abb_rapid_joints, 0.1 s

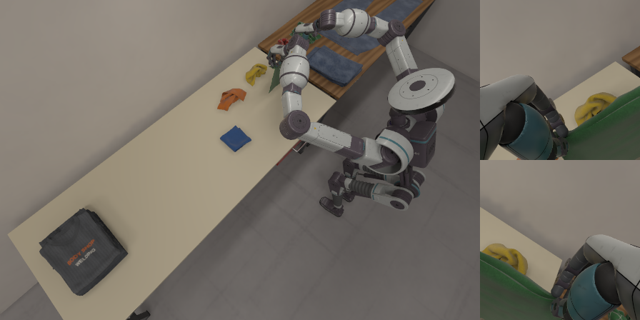R joints 140 40 -85 91 70 -79 53, 882 -145 1088, 4 0 -100, 100 0 4, 1, tips 22 48 152, 30 70 154, 6 70 153. L joints 142 34 -89 90 71 -79 58, 881 81 1084, 3 0 -100, -100 0 -3, 0, tips 21 -50 151, 29 -71 154, 6 -69 153. Torso joints 291. Base. Camera 270 1105 2178, 27 -33 -90, -74 -68 2
T_ROB_R: MoveAbsJ [139.9,39.7,-85.4,91.5,70.4,-79.3,53.0], vmax, fine, tool0;
T_ROB_R: g_MoveTo 0.8;
T_ROB_R: Set_thumb [21.8,48.5,151.9];
T_ROB_R: Set_index [30.1,69.6,153.5];
T_ROB_R: Set_middle [5.8,69.8,153.4];
T_ROB_L: MoveAbsJ [142.2,33.9,-89.1,90.2,71.2,-78.9,58.0], vmax, fine, tool0;
T_ROB_L: g_MoveTo 0.0;
T_ROB_L: Set_thumb [21.5,-50.1,151.4];
T_ROB_L: Set_index [29.3,-70.5,153.7];
T_ROB_L: Set_middle [5.6,-68.7,153.1];
Set_torso [291.2];
Set_base [0.0,0.0,0.0];

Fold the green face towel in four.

T_ROB_R: g_MoveTo 0.0;
T_ROB_R: Set_thumb [22.1,55.3,149.8];
T_ROB_R: Set_index [29.8,64.3,151.7];
T_ROB_R: Set_middle [6.0,69.0,152.4];
T_ROB_L: Set_thumb [22.2,-55.7,149.6];
T_ROB_L: Set_index [29.1,-64.7,151.7];
T_ROB_L: Set_middle [5.7,-69.1,152.3];
Set_base [0.1,-0.1,0.0];
